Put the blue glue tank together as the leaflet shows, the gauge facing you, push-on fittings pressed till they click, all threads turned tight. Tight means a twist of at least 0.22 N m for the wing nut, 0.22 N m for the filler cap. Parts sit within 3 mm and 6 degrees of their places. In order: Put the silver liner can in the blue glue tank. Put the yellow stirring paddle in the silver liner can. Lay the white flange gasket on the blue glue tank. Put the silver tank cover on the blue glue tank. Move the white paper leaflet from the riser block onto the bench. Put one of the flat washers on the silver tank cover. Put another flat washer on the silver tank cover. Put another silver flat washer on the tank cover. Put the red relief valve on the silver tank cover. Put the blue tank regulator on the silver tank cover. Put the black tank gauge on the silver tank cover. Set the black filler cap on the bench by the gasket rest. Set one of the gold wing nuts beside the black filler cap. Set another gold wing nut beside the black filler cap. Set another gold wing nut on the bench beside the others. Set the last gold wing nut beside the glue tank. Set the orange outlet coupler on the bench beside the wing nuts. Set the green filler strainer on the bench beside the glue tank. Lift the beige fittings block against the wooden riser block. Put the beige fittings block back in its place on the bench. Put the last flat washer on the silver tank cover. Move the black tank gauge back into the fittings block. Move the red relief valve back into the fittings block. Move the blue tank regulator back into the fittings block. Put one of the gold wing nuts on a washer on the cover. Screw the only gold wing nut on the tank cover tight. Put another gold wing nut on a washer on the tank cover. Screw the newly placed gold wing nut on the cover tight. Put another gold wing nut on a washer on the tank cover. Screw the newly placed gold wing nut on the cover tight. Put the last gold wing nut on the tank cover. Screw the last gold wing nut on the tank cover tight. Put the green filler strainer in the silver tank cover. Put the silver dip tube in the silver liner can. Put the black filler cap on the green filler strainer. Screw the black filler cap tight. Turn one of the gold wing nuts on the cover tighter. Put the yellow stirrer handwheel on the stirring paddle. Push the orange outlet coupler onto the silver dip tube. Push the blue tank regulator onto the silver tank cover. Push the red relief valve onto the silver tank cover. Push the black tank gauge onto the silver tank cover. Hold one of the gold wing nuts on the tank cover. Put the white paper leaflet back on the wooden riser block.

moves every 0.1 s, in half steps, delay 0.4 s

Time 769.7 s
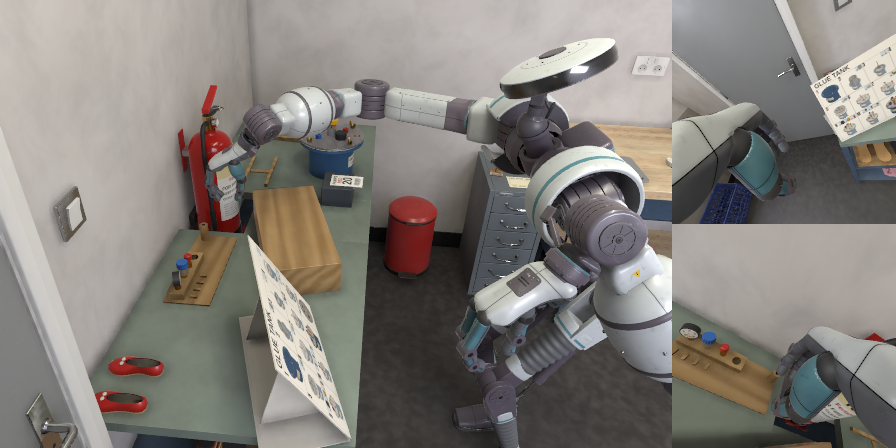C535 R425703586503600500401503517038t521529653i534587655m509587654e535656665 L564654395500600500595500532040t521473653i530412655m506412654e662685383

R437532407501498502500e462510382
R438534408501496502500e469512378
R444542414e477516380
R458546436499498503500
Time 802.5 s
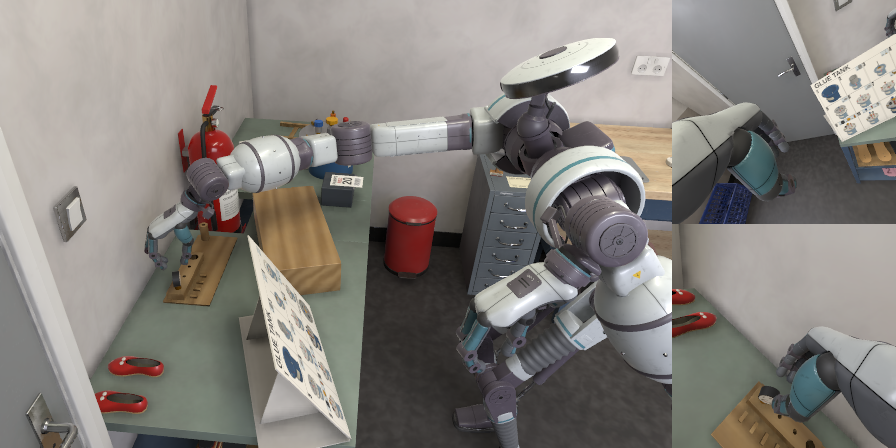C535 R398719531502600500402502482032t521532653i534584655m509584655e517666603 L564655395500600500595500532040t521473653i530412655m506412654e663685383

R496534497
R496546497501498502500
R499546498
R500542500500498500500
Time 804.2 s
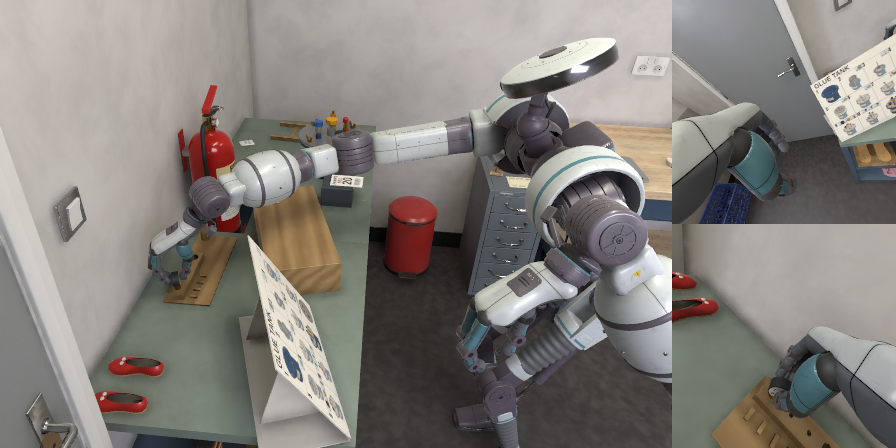C535 R397732530500600500402500480020t522538654i534579655m509579655e518672601 L564654395500600500595500532040t521473653i530412655m506412654e663685383

Rt501516496i499496498m499496498
R500500500t502517495i499494498m499494497
Rt502515496
Rm500493497
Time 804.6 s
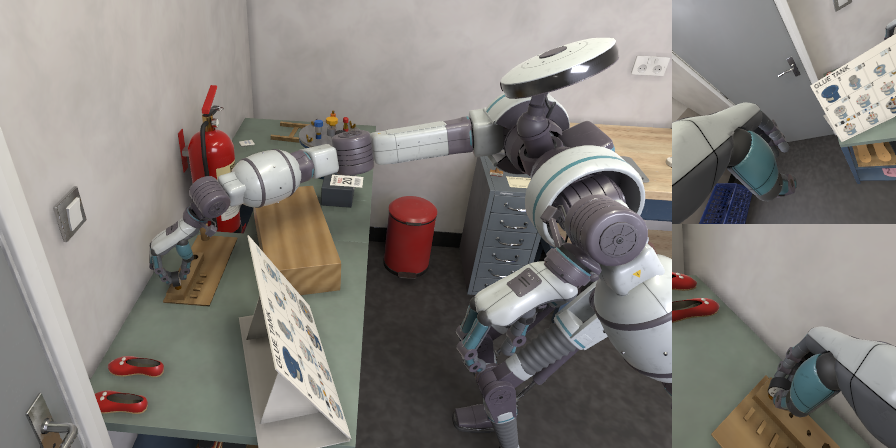C535 R397731530500600500402500480016t521538654i534574655m509575655e518672601 L564654395500600500595500532040t521473653i530412655m506412654e663685383

hold
hold
R500474500
R505448504e496472523
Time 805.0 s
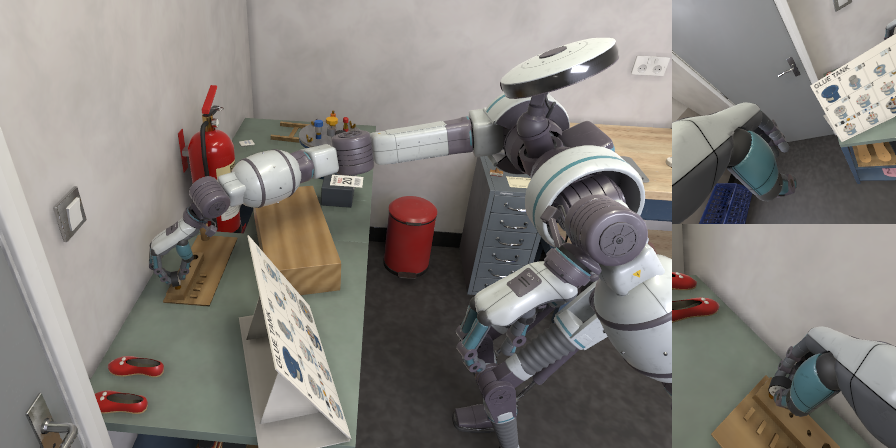C535 R397732530500600500402500480013t522542653i534575654m509576654e518672601 L564654395500600500595500532040t521473653i530412655m506412654e663685383

R522430520e497468561
R544432539500502500500e502476595
R561436558e510484618
R567440568499502498500e517484623
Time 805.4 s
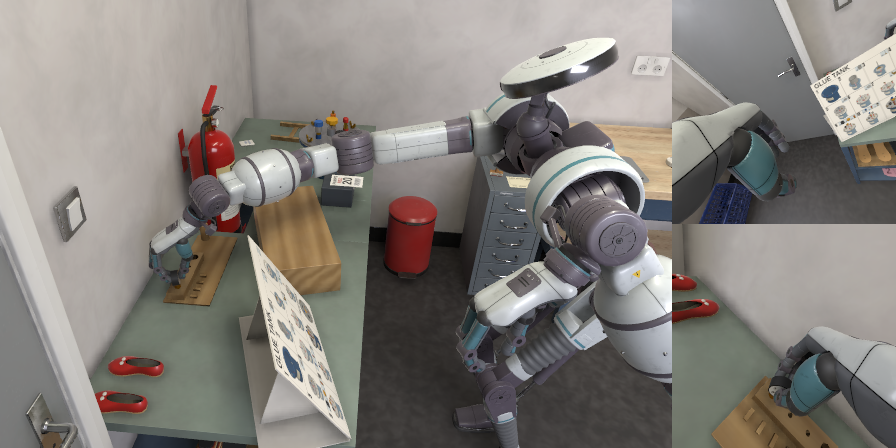C535 R397731530500600500402500480013t522542653i534575654m509576654e518672601 L564654395500600500595500532040t521473653i530412655m506412654e663685383

R569446576499504498500e523484620
R570450578
R569452583499502498500
R568456586501504497500
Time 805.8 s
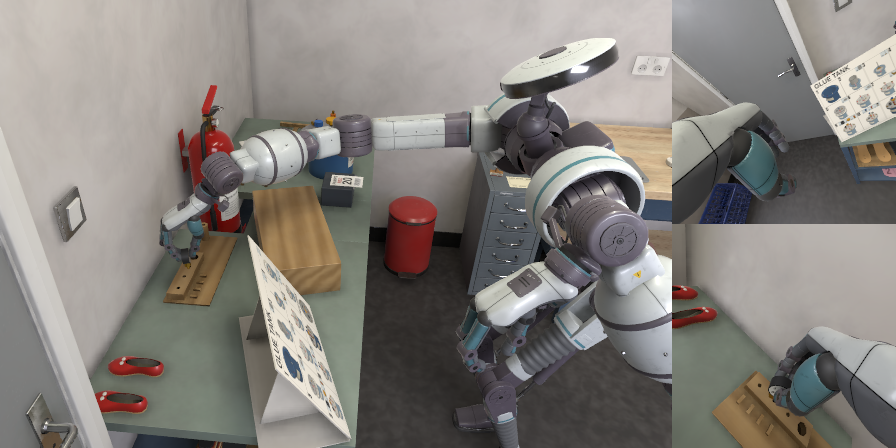C535 R407715539499600500402499481013t522542653i534575654m509576654e518667618 L564654395500600500595500532040t521473653i530412655m506412654e663685383

R564456588e540482597
R562456589500504496500e541476592
R560458593500504496500
R558458594499504498500
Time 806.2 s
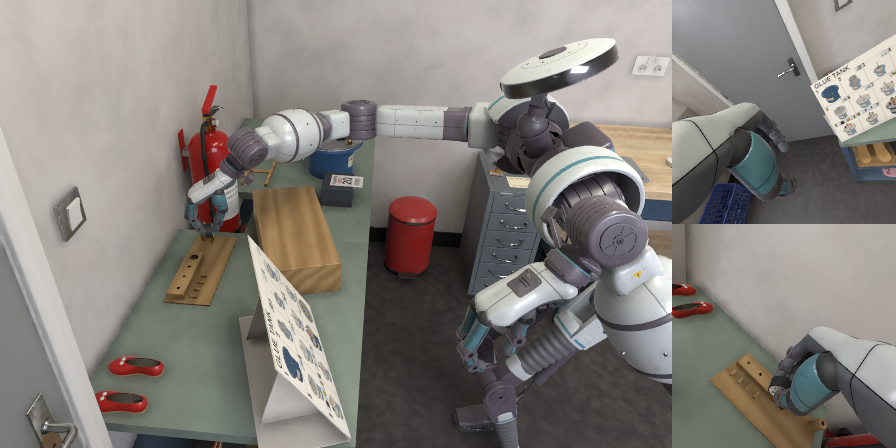C535 R421705555498600500401498484013t522542653i534575654m509576654e524664642 L564654395500600500595500532040t521473653i530412655m506412654e663685383

R556460595499506498500
R556460597501506497500e559482582
R554462598501506497500e558476576
R552460599501506497500e565480576
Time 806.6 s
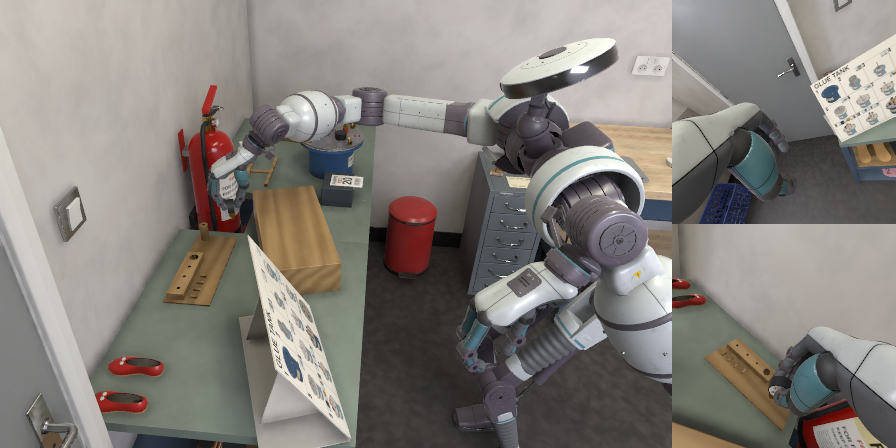C535 R433697573499600500401499487013t522542653i534575654m509576654e533661662 L564654395500600500595500532040t521473653i530412655m506412654e662685383

R552466599501506497500e567488573
R549464601499506498500e570484569
R547470602501508497500e570484564
R545466603501508497500e572484561
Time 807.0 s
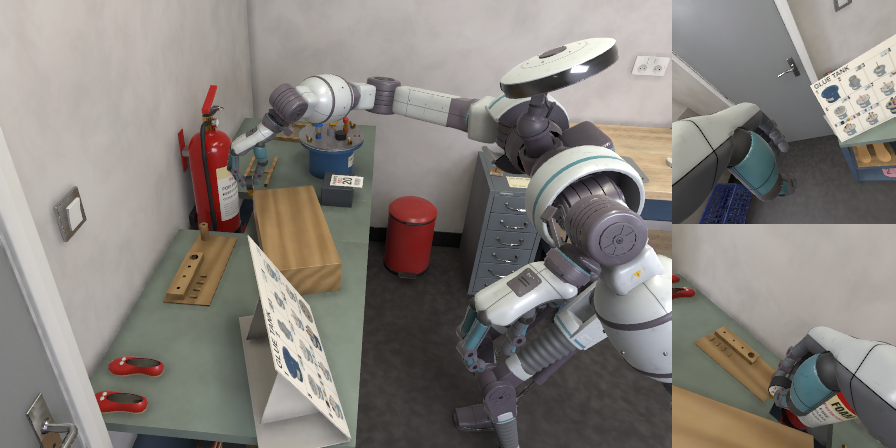C535 R443690590499600500400499490013t522542653i534575654m509576654e545657679 L564654395500600500595500532040t521473653i530412655m506412654e663685383

R543468604501508497500e571488555
R542468605500506500500e578488555
R542474605500506500500e578488551
R542474605500508500500e578488546
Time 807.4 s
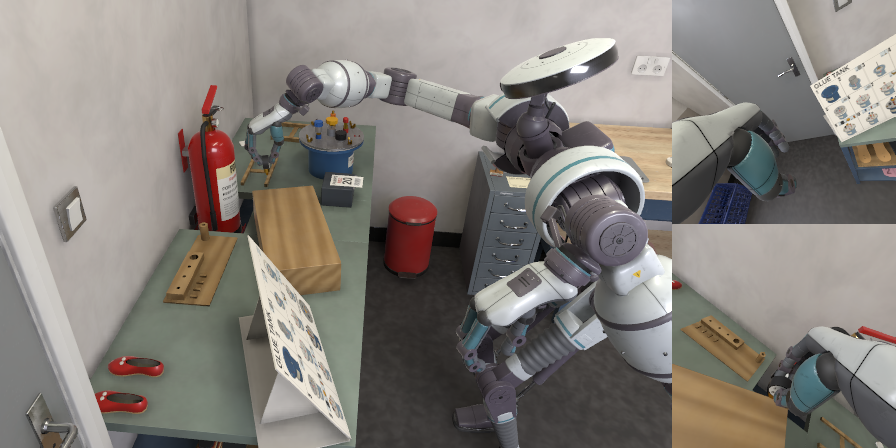C535 R453683610499600500400499495013t522542653i534575654m509576654e559654693 L564654395500600500595500532040t521473653i530412655m506412654e662685383

R540476606499508498500e578490542
R539480609501506497500e575492537
R536482611502506499500e576492534
R535484609502506499500e576492531
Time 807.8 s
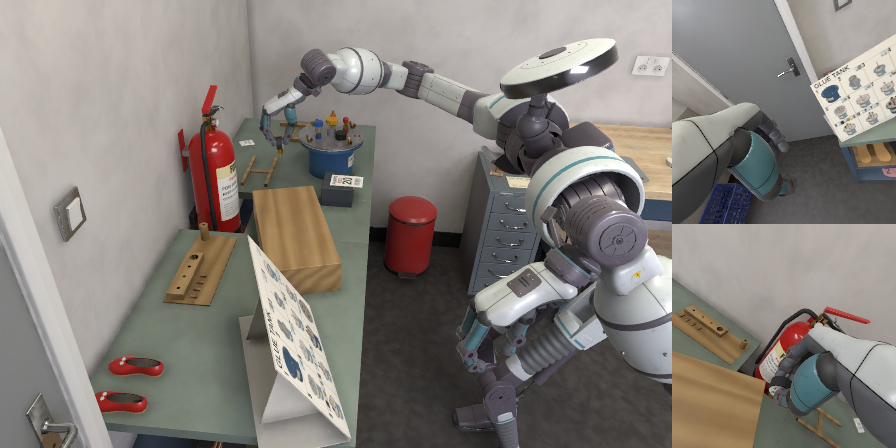C535 R462677632499600500400499500013t522542653i534575654m509576654e575652705 L564655395500600500595500532040t521473653i530412655m506412654e662685383

R534486611500506500500
R533488610499506498500
R534494611500506500500
R531498611502506499500
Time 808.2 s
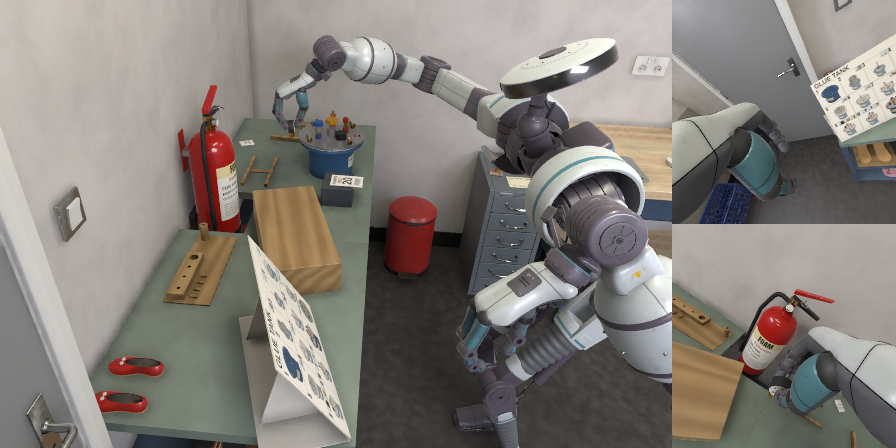C535 R471672656499600500400499505013t522542653i534575654m509576654e590650712 L564654395500600500595500532040t521473653i530412655m506412654e663685383

R531502611
R529506612500504500500
R528512613500504500500
R527520611500504500500
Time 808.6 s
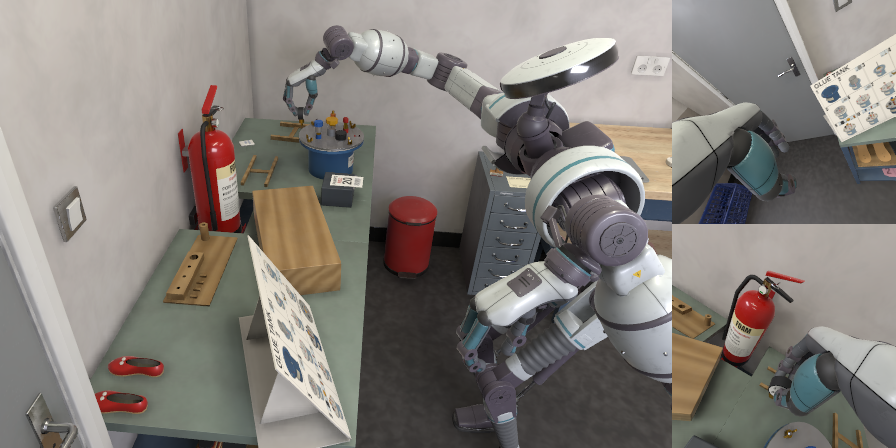C535 R478670679499600500400499509013t522542653i534575654m509576654e605649717 L564654395500600500595500532040t521473653i530412655m506412654e663685383

R525532607502504499500
R525542603
R521558593
R518572579501502502500
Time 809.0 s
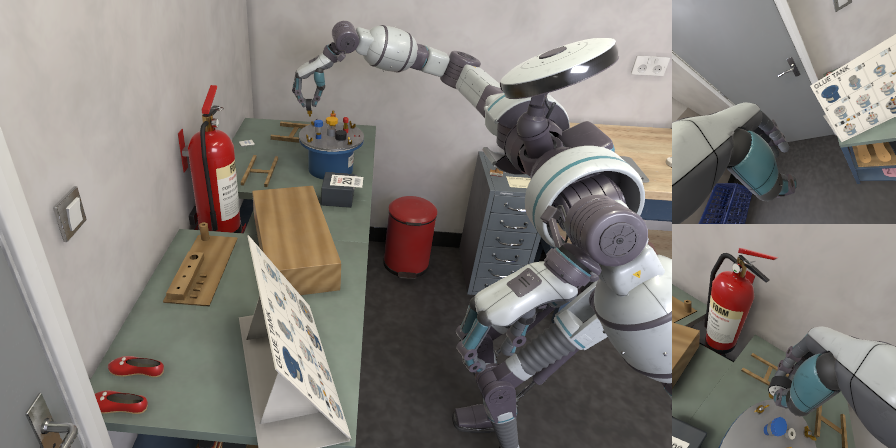C535 R484672702500600499401500512013t522542653i534575654m509576654e617648720 L564654395500600500595500532040t521473653i530412655m506412654e662685383

R513576552501504502500
R505566525e513504502
R501540506e505506502
Re501506502
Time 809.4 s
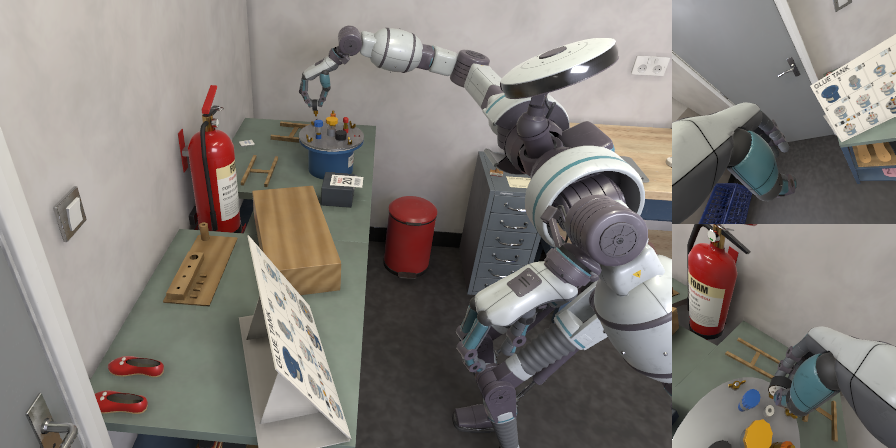C535 R489682722500600500401500513013t522542653i534575654m509576654e626647721 L564654395500600500595500532040t521473653i530412655m506412654e662685383

hold
hold
R503502496500496500500
R503502496500492500500
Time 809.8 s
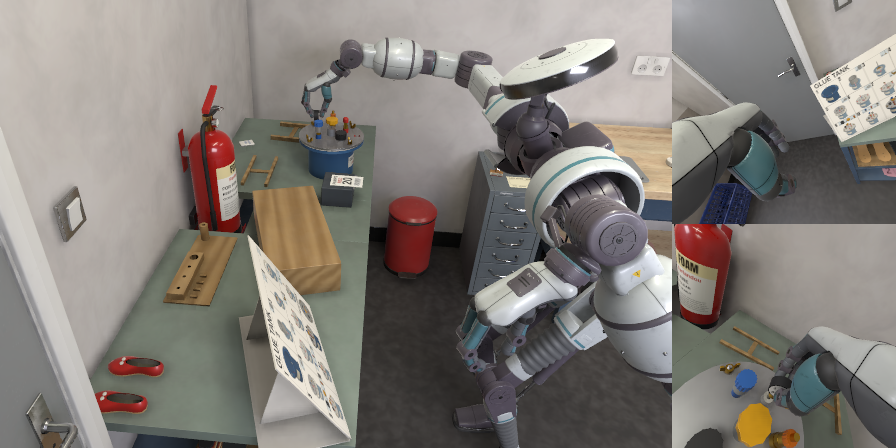C535 R489693727500600500401500515013t522542653i534575654m509576654e629647721 L564654395500600500595500532040t521473653i530412655m506412654e662685383

R504502498
R502502499
R500506500
R496508502
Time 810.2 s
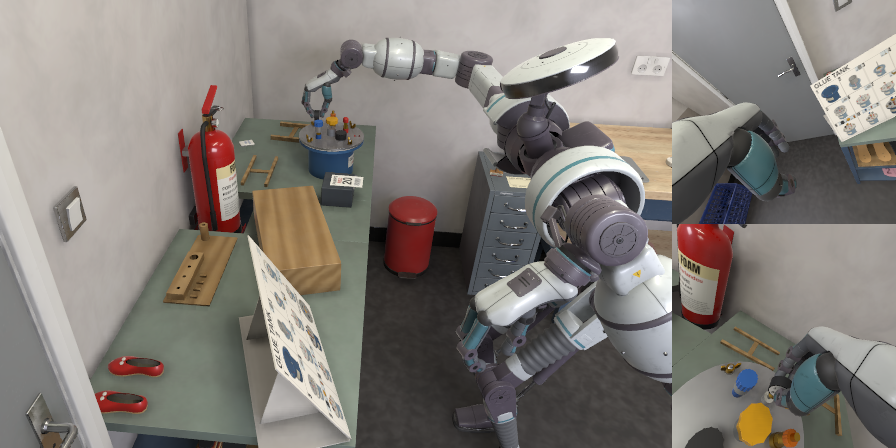C535 R490693727499600500401499513013t522542653i534575654m509576654e630647721 L564654395500600500595500532040t521473653i530412655m506412654e662685383

R496508502
R496508502
R500508500
R502506499
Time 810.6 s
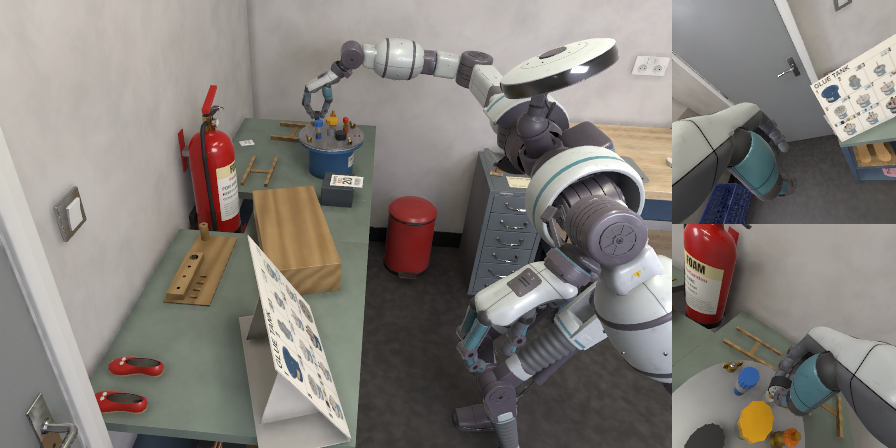C535 R490694727499600500401499511013t522542653i534575654m509576654e630647721 L564654395500600500595500532040t521473653i530412655m506412654e662685383

hold
R500500500
hold
hold
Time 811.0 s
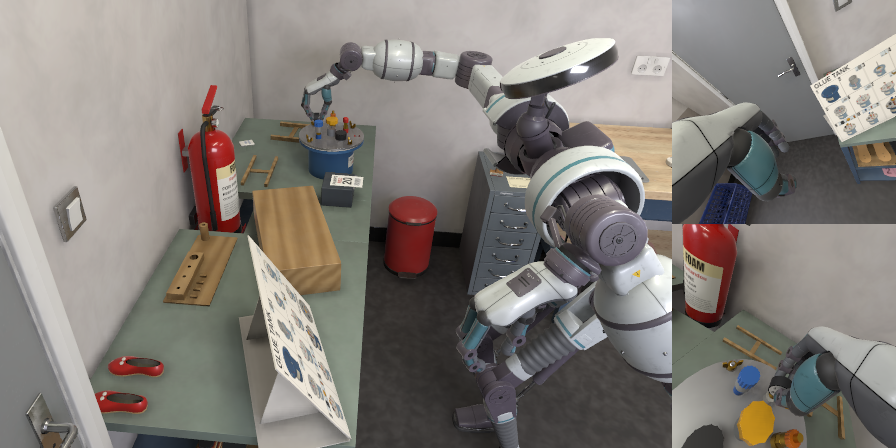C535 R490696727500600500401500511013t522542653i534575654m509576654e630648721 L564654395500600500595500532040t521473653i530412655m506412654e662685383

R500504500t502522492i498488496m499490496
R500508500t503532487i497483494m498485494
R500512500t503533486m498484493
R500514500i497483494
R500518500t504533486
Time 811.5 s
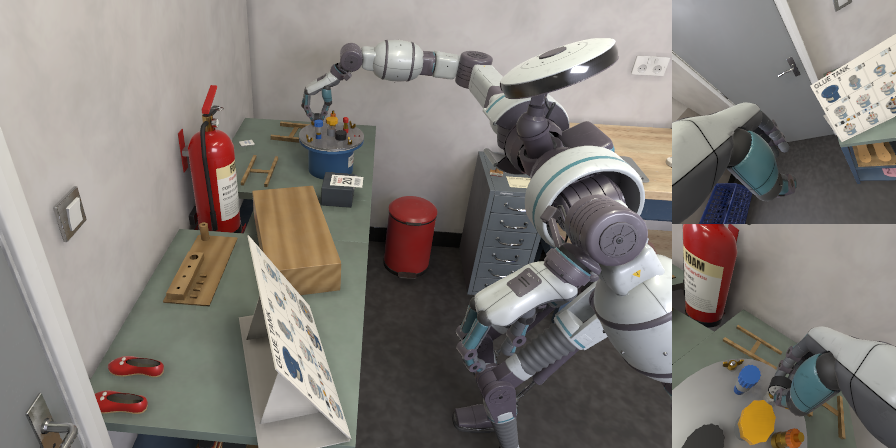C535 R490696727500600500401500511013t522542653i534575654m509576654e630648721 L564654395500600500595500532040t521473653i530412655m506412654e662685383

R500520500
R498522501
R499524503
R499524503
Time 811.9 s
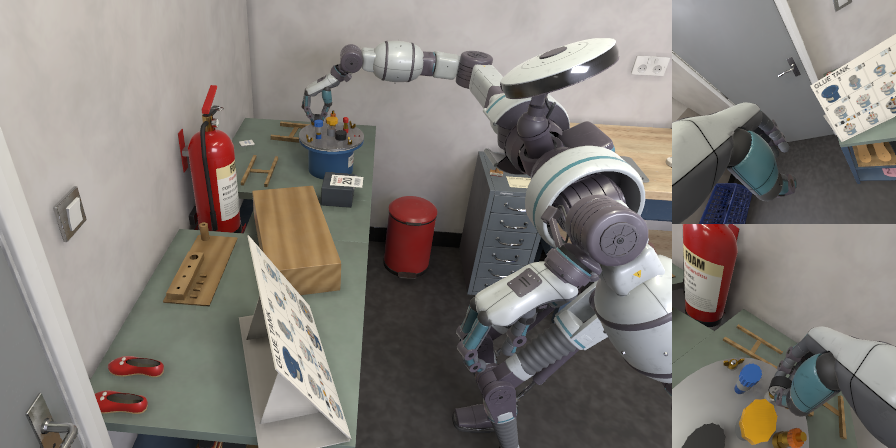C535 R490697727499600500401499511012t521542653i534574654m508575654e630647721 L564654395500600500595500532040t521473653i530412655m506412654e662685383

hold
hold
R496512502
R496502502t503526491i498488496m500489496
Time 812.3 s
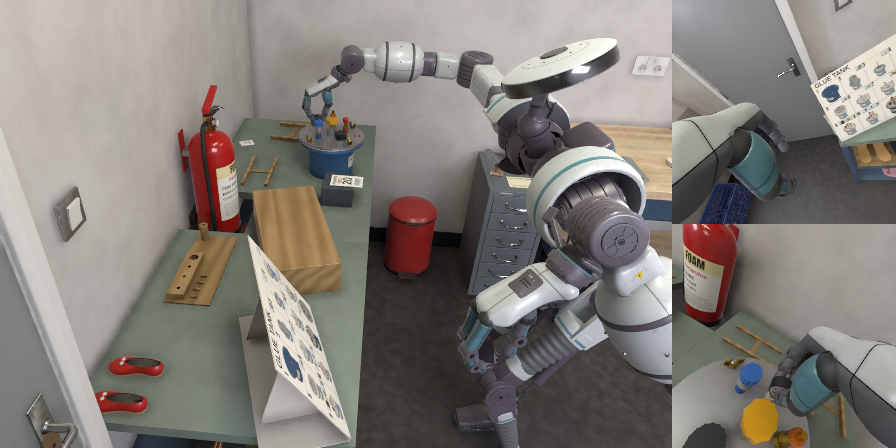C535 R490698727499600500401499512012t521542653i534574654m508574654e630647721 L565654395500600500595500532040t521473653i530412655m506412654e662685383

R498502501t501509498i499496499m500496499
R498502501t500500499i500501500m500501500
Rt500500499
Ri500501500m500501500
Rt500501500i500501500m500501500
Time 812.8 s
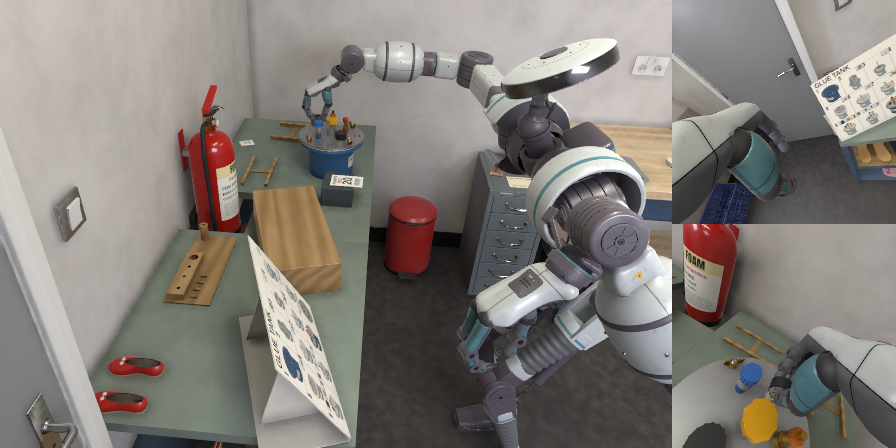C535 R490698727499600500401499511012t521542653i534573654m508574654e630647721 L565655395500600500595500532040t521473653i530412655m506412654e663685383

Rt500499500i500503500m500503500
Rt500495500i500506500m500506500
Rt500495500
hold
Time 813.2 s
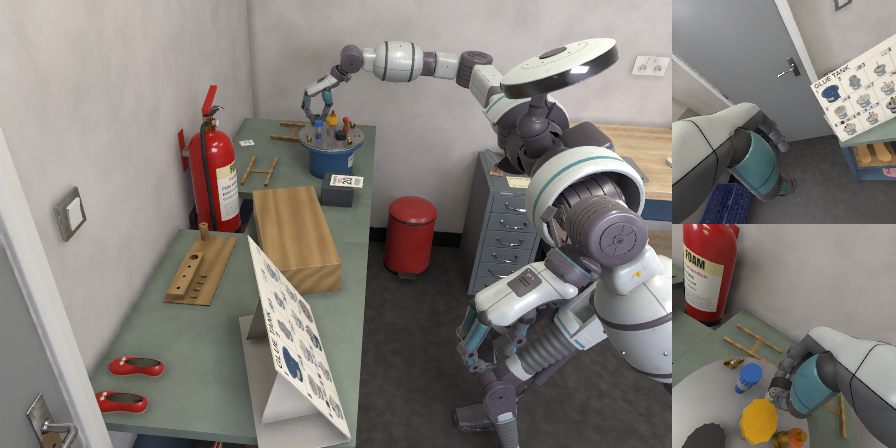C535 R490698727499600500401499511017t521539653i534575654m508576654e630647721 L564654395500600500595500532040t521473653i530412655m506412654e662685383

R500496500t500499500m501501500
R500472500
R500446500t500501500
R497418499
R497408499
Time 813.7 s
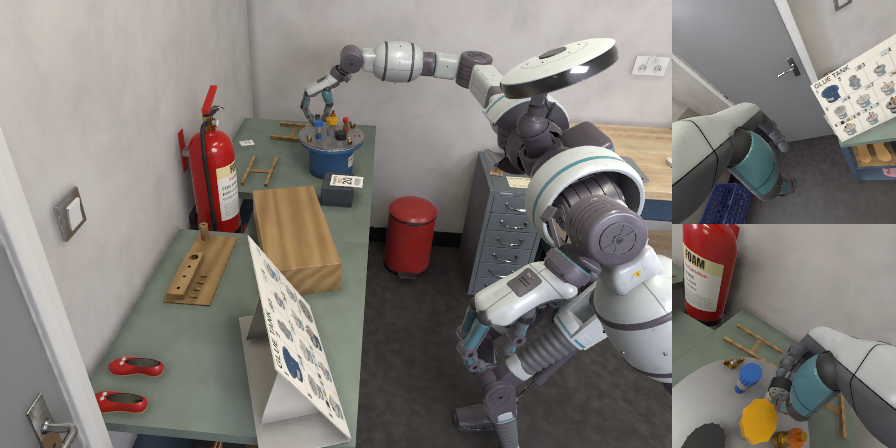C535 R490698727500600500401500511027t521534653i534581654m508581654e630647721 L564654395500600500595500532040t521473653i530412655m506412654e662685383

R498416501
R501436502
R500464500
hold
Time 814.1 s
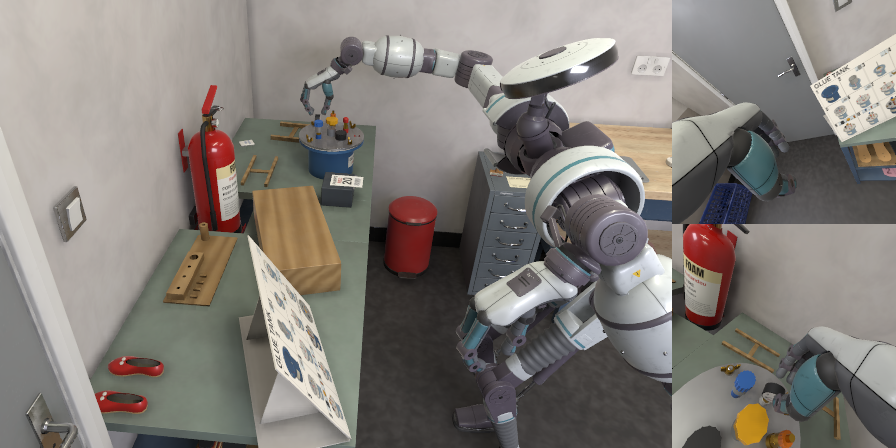C535 R490688727499600500401499511027t521535653i534581654m509581654e629647721 L564654395500600500595500532040t521473653i530412655m506412654e662685383

hold
hold
hold
hold
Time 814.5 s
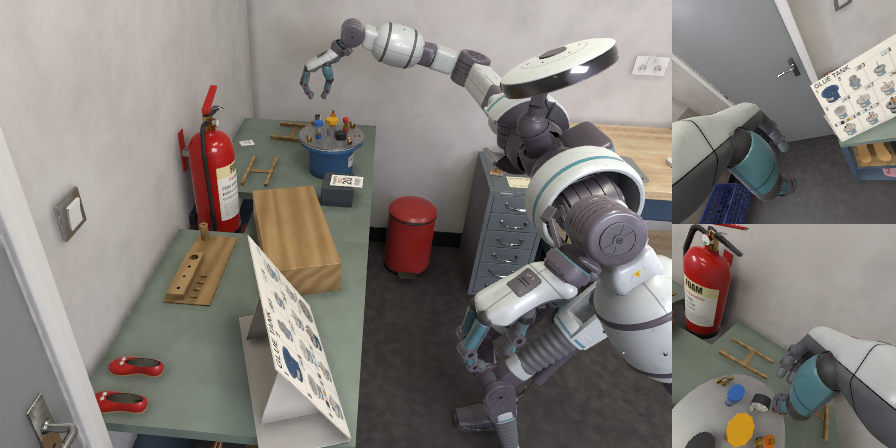C535 R490675727499600500401499511026t521535653i534581654m509581654e626647721 L564654395500600500595500532040t521473653i530412655m506412654e662685383

Rt500495501i499507502m499496498
Rt500480503i497523504m498481483
Rt500465502i495537502m498475463
Rt500460498i492537497m500477451
Rt500469496i493527495m501490461
Ri493513496m501498476
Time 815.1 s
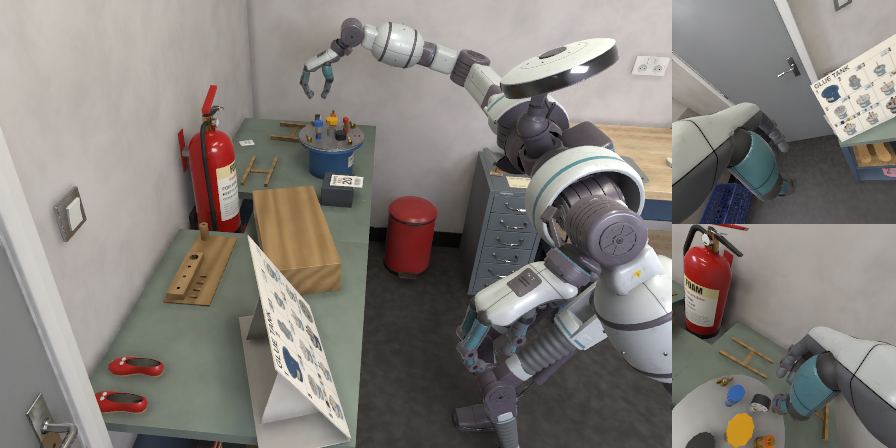C535 R489675727500600500401500511029t521533654i533585656m509579653e626647721 L564654395500600500595500532040t521473653i530412655m506412654e662685383

hold
Ri497501499m500501495
R503498501t500505501i499499500
R511486499t500509501i499496501
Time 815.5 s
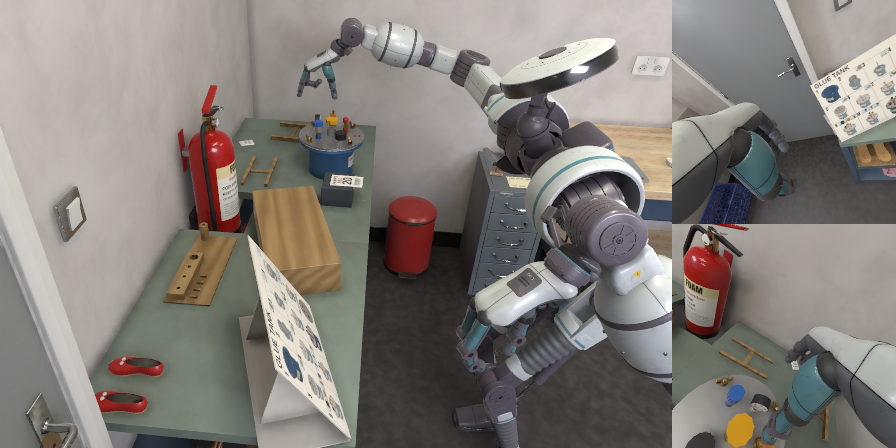C535 R489675727500600500401500511080t521490653i525626654m508553601e626647721 L564654395500600500595500532040t521473653i530412655m506412654e662685383

R523478501t501512501i500493502
R542492511500498500500t500511500i500490501
R558518527t500511500i500489501
R566544546498498501500t500511500i500489500e573496501
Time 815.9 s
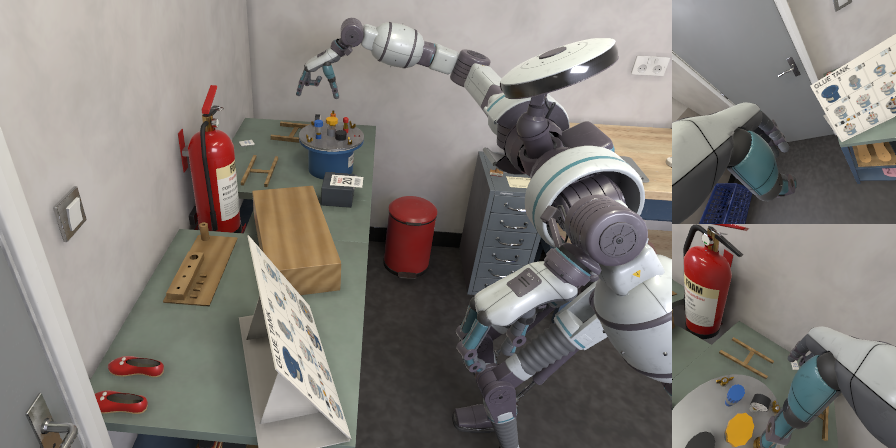C535 R490674727500600500401500511082t521489653i522628653m508554593e626647721 L564654395500600500595500532040t521473653i530412655m506412654e662685383

R567560555499496503500t500511500i500490500e572500499
R567570555499496503500t500511500i500489500e573498496
R569574547t500511500i500489500
R573574526498498501500t500511500i500489500
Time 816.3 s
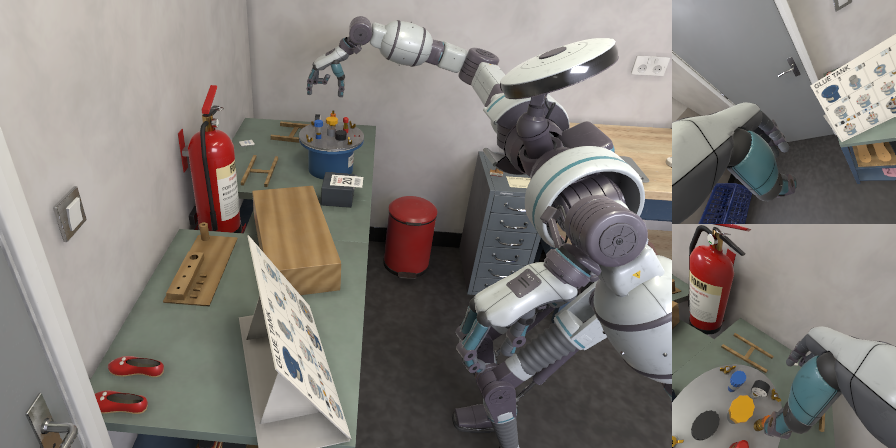C535 R499675730499600501401499510062t521504653i521616655m508554593e634645721 L564655395500600500595500532040t521473653i530412655m506412654e662685383

R575570504500496500500t500509500i500489500
R561560487t500508500i500489500
R540548481500498500500t500508500i501489500
R517528486t500509500i501489500
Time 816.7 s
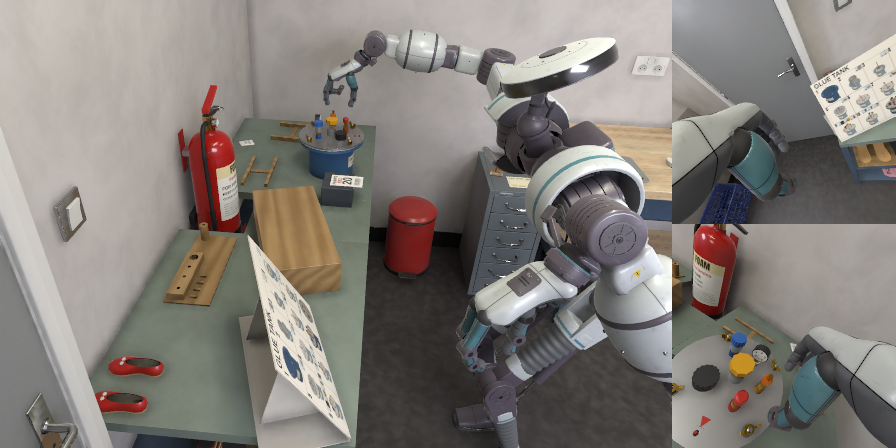C535 R511687740498600500400498508044t521515653i522604655m508554593e649645721 L564654395500600500595500532040t521473653i530412655m506412654e663685383

Rt500509500i501488500
Rt500509500i501488500
Rt500509500i500495500
Rt500503500i501496500
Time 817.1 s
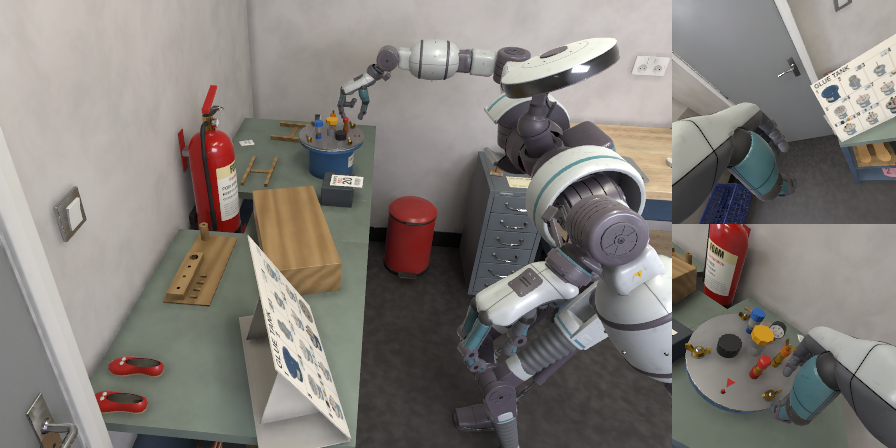C535 R524700738497600500400497506025t521527653i522590655m508554593e662643718 L565654395500600500595500532040t521473653i530412655m506412654e663685383

Rt500503500i500498500
Rt500503499i501494499m500500499
Rt500501500i500499500m501500500
Rt500502499i500498499
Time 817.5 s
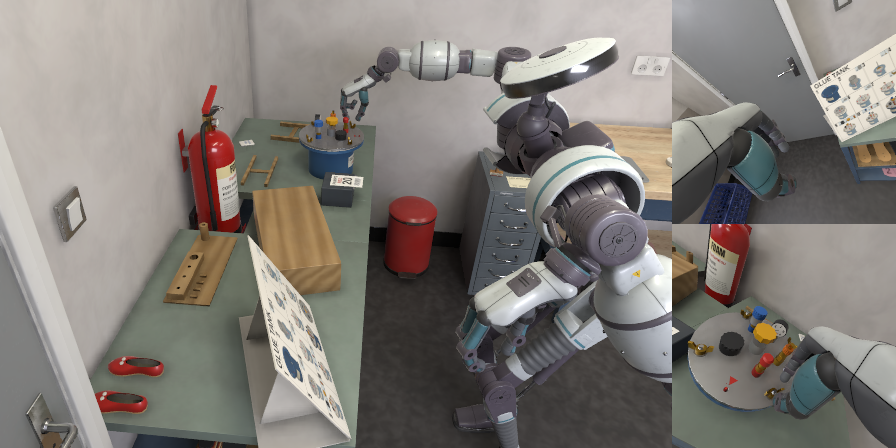C535 R524701738498600500400498506009t521537653i523578655m508554593e663642718 L564654395500600500595500532040t521473653i530412655m506412654e663685383

Rt500500501i500502500
hold
Rm499500500
R501506497501500502500
R503516496t500500499
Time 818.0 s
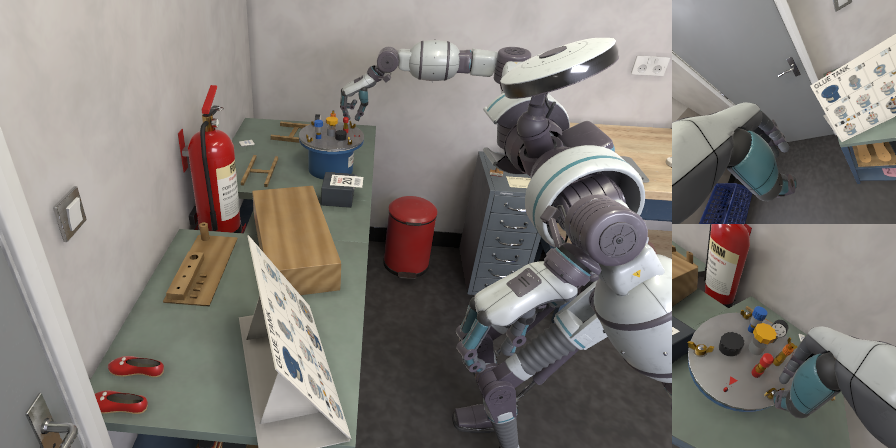C535 R524701738498600500400498506004t522540653i524575654m509554593e663642718 L564654395500600500595500532040t521473653i530412655m506412654e663685383

R504524498499500503500
R502526499
R500524500
hold
hold
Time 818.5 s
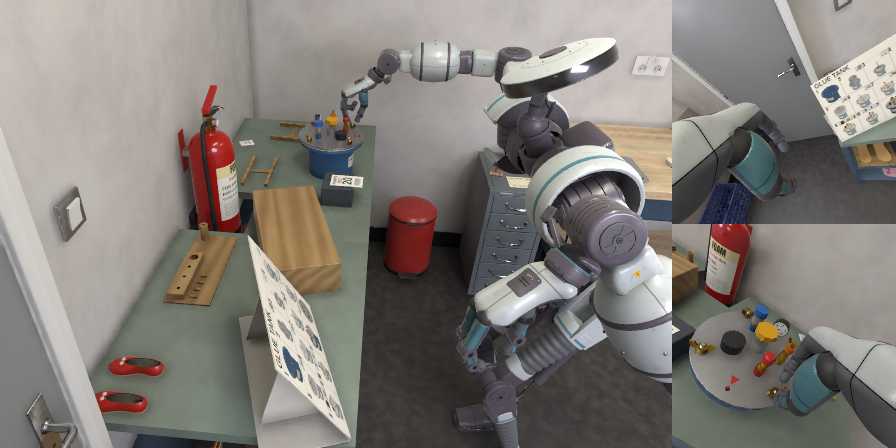C535 R524703738497600500400497506005t522540653i524576654m508554593e663642718 L564654395500600500595500532040t521473653i530412655m506412654e663685383

hold
R500500500500526500500e508496498
R500500500500550500500
R501498497501562502500
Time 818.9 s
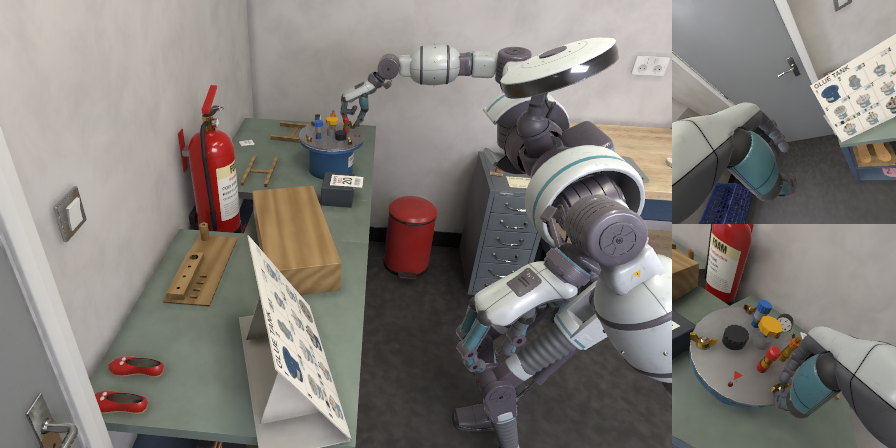C535 R524707738496600500400496506005t522540653i524576654m508554593e663642718 L564654395500600500595500532040t521473653i530412655m506412654e663685383

R501498497503562501500e496492500
R501500497502564499500
R499500498500564500500t501504499i500497499m500500499
R500500500500564500500t503510498i501490498m500500496
R500500500503564501500t506517496i502484495
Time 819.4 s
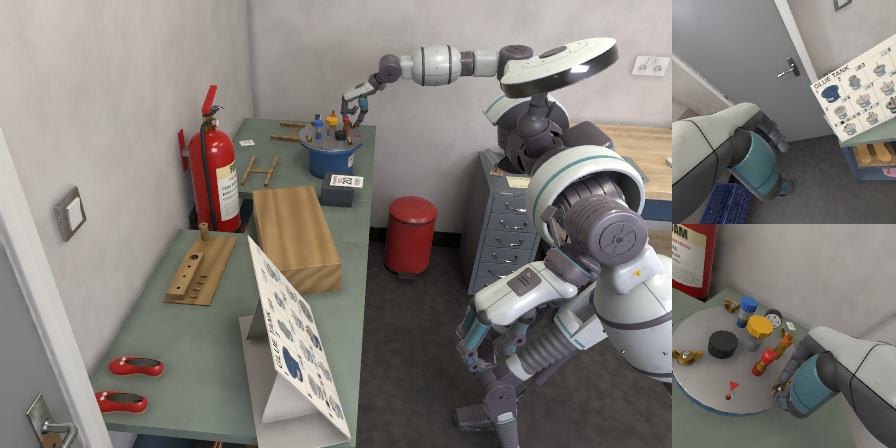C535 R524707738496600500404497528006t521539653i524576654m508554593e664640718 L564654395500600500595500532040t521473653i530412655m506412654e663685383

R503500501502566499500t508517496m500500496e453514510
R503500501502564499500m501500496
R503500501502550499500t510512497i500489496m501500496
R502500499502534499500t509510498i499491497m500500496
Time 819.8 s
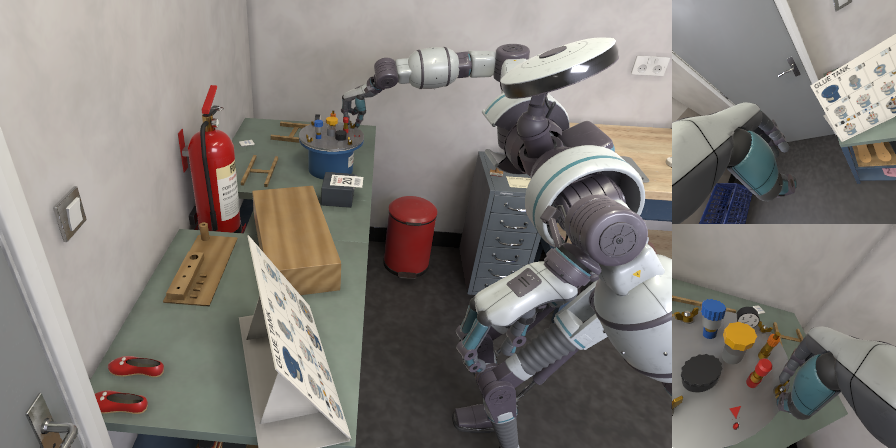C535 R524707737497600502425496566007t516539652i525577655m508554593e660640718 L564654395500600500595500532040t521473653i530412655m506412654e663685383

R504500500499526498500t511508499i499492498m500500496
R504500500499524498500i499493498m500500496
R504502500499524498500m500500496
R504502500501524497500t512505500i499494498m500500497
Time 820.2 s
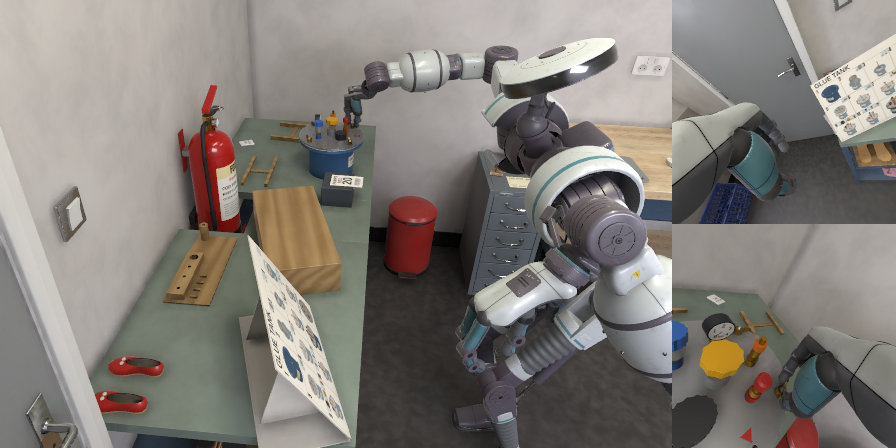C535 R524707737497600504459496591003t512541652i526575654m509554587e652642720 L564654395500600500595500532040t521473653i530412655m506412654e663685383

Rt513503501i499495499m500501498
R502500499500494500500i499496499
Rm500501500
Rt513503501m500500501
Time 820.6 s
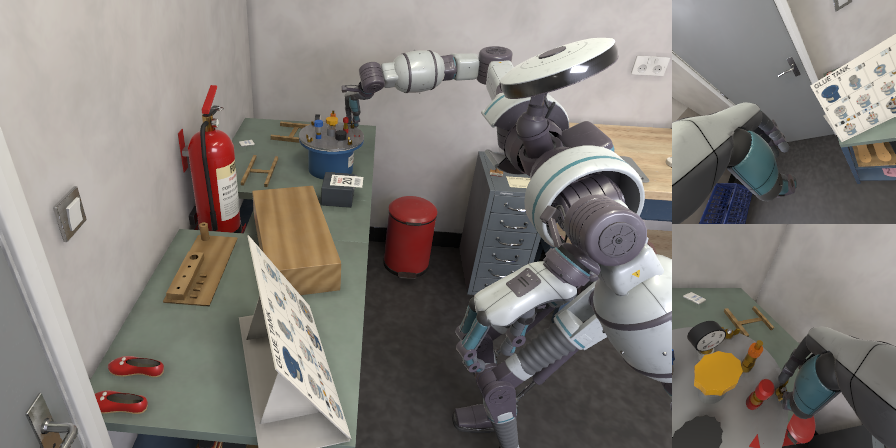C535 R523706737498600504477496597001t509543651i526575655m509554582e647643721 L564654395500600500595500532040t521473653i530412655m506412654e663685383

R503500501
hold
R499500498500500500500m500500501
hold
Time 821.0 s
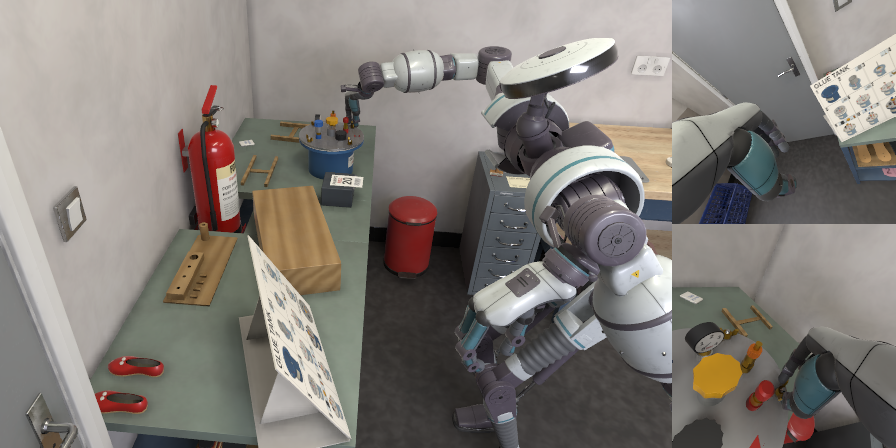C535 R524706737498600504477496597002t510543651i526575655m509555580e647643721 L564655395500600500595500532040t521473653i530412655m506412654e662685383

Rt512503501m500500502
hold
R500500500500500500500
hold
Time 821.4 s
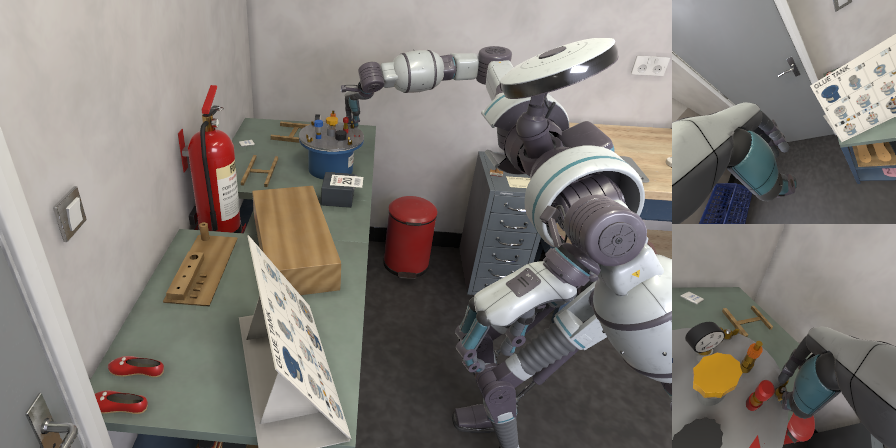C535 R524706737498600504476496597002t510542651i526575655m509555581e647643721 L564654395500600500595500532040t521473653i530412655m506412654e662685383

hold
hold
R501500497500484500500
R501498497500460500500t511501500i499499499m500499502
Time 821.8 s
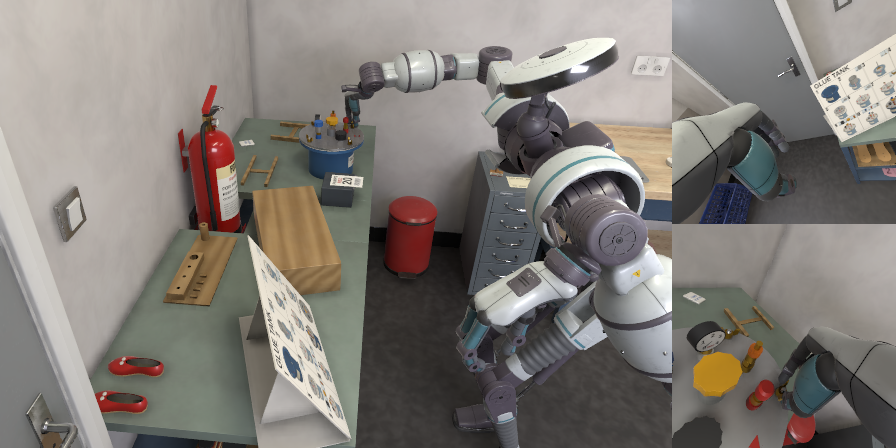C535 R523706737498600503475496597003t510542652i526575655m509555582e647643721 L564654395500600500595500532040t521473653i530412655m506412654e662685383

R502498499500446500500t511498501i499502500m500499506
R500496500501446502500t509496501i498504500m500499509
R499490498501454502500t507496501m500500504e539492492
R498480496499466503500t507496501i499503500m500500503e531502494
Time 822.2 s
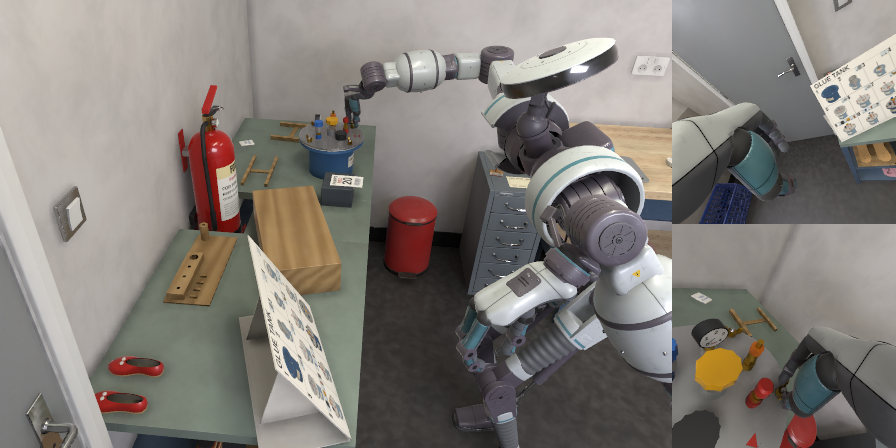C535 R524706737497600503466496594003t512542652i525575655m509555583e649642721 L564654395500600500595500532040t521473653i530412655m506412654e663685383

R499464498498482501500t507498501m500500503
R498446501m500500503
R501430502t501500500
R501416502t498501500
